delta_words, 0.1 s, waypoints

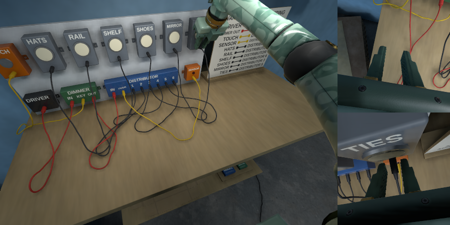R 132 250 643, -18 86 48, 95 1 32, 24. L -447 266 214, -19 85 48, 94 1 34, 27. Base. Head -20 45. Camera 469, 0 71 71, 100 0 0

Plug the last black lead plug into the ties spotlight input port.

R right 0 tipaway 0 L right 0 tipaway 0 B500500499 E502500
